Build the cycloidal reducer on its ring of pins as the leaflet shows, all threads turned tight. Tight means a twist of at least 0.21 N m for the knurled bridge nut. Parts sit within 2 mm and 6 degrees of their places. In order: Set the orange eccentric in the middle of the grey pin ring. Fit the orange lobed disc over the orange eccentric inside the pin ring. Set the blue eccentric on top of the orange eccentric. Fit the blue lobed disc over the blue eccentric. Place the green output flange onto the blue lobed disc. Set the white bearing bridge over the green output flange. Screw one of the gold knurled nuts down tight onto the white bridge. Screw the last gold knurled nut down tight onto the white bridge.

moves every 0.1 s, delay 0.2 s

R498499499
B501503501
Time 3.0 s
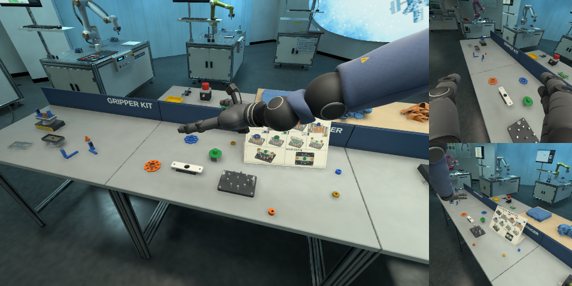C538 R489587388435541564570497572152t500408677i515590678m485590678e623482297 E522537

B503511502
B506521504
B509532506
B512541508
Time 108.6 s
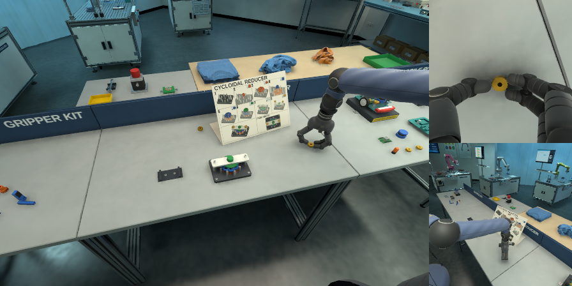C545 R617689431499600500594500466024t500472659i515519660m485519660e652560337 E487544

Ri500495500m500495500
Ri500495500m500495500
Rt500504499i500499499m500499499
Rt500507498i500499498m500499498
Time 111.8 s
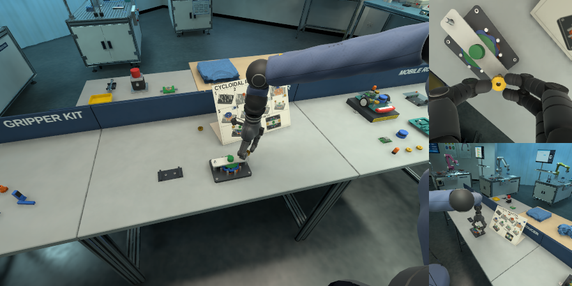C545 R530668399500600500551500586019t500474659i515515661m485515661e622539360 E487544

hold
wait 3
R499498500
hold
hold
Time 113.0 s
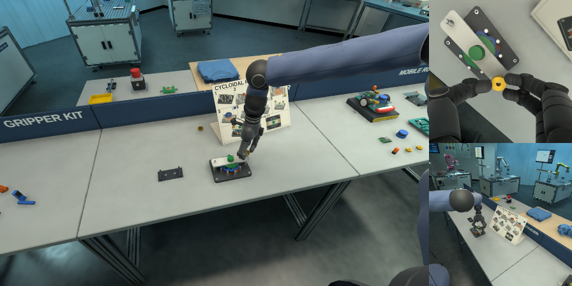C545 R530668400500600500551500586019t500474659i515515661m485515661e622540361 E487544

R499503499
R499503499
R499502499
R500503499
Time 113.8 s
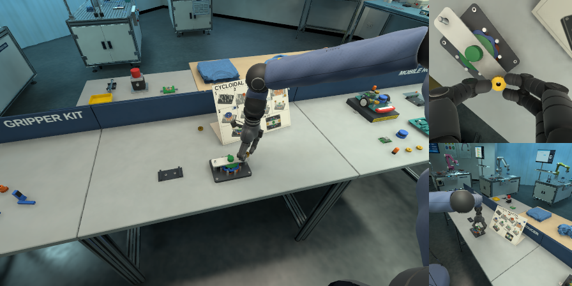C545 R530672400499600500551500586018t500474659i515515661m485514661e621542361 E487544

hold
R501500498500512499500t500509496i500493495e501500500
R501499498500525500500
R501499498500536500500m500494497
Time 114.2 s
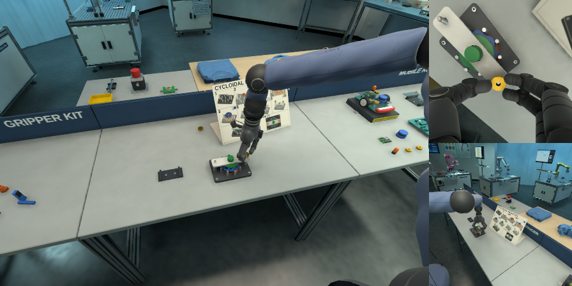C545 R530672400499600500552500585019t500474659i515515661m485514660e621542362 E487544

R502499497500544500500
R501499497500548500500e503509499
R501499497500549500500
R501499497500549500500
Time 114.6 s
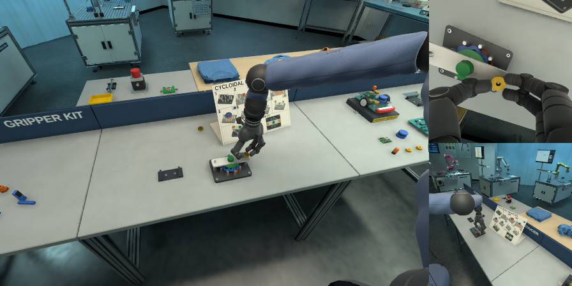C545 R530672400499600500589500545019t500474659i515515661m485514660e622544361 E487544

R500499497500549500500e503508499
R500499497500548500500
R500499497499549500500
R500499497499549500500
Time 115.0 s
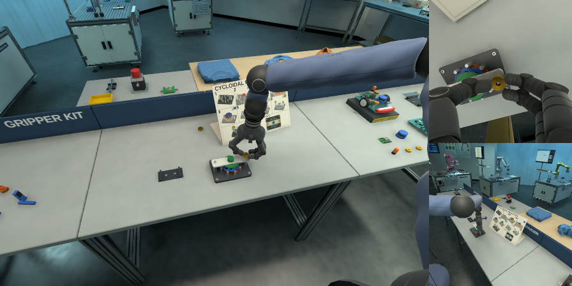C545 R530673399499600501597501476018t500473659i515515660m485514660e624548360 E487544

R499499497500549500500e502508499
R499499498500549500500
R499499498499549500500
R499499498499549500500
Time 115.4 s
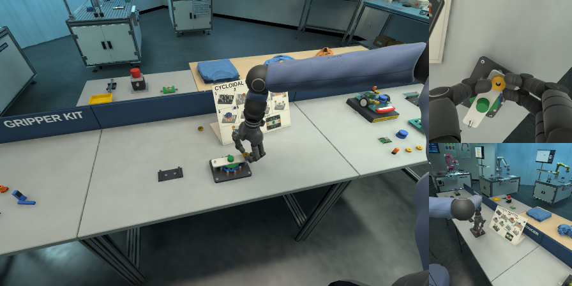C545 R530672398499600501558501418019t500473659i515515660m485514660e625550360 E487544

R499499499499549500500
R499499499499549500500
R499499499500549500500
R499499499500549500500
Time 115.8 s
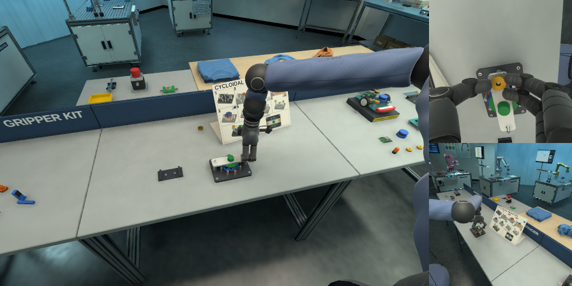C545 R529671398499600500490500400019t500474659i515515660m485514660e625554360 E487544

R499499499499549500500e499501502
R500499500499548500500
R500499500500550500500
R500499500500550500500
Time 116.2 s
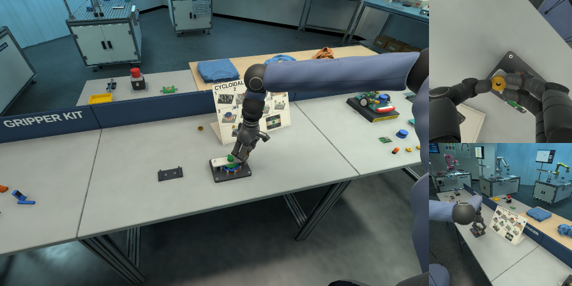C545 R528672399500600500428500431019t500474659i515516660m485515661e624557360 E487544

R500499500499551500500e500506500
R500499500499551500500
R501499500500551500500
R501499500500551500500e504507497
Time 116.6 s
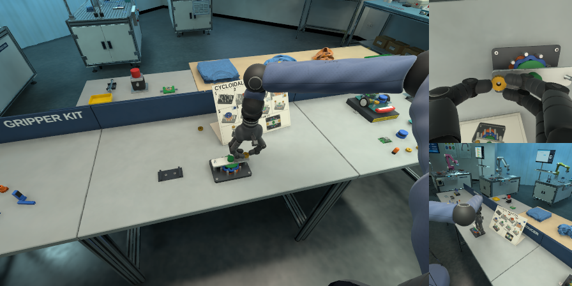C545 R528672400500600500400500497019t500474659i515516660m485515661e624559360 E487544

R501499500500550500500
R501499500500550500500
R502499500500551501500e503507498
R502499500500550501500
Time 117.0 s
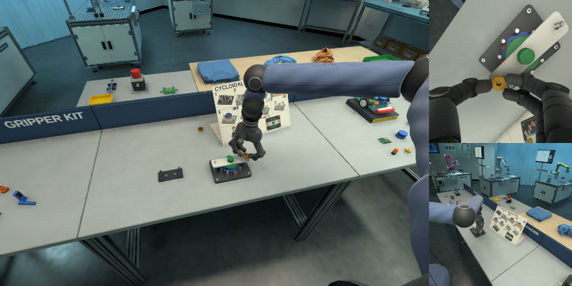C545 R529673400500600500425500566019t500474659i515516660m485515661e625563360 E487544

R502499500500549500500
R502499500500543500500
R501499499500524500500e503501498
R501499499500508500500
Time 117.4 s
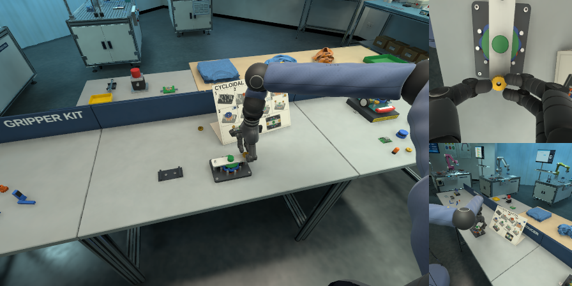C545 R529672400500600500487500599019t500474659i515516660m485515660e626564360 E487544

hold
hold
R501498499500497500500t500506497i500495498m500496498
R500497498500493500500t500501500i500499500m500499500e502492499
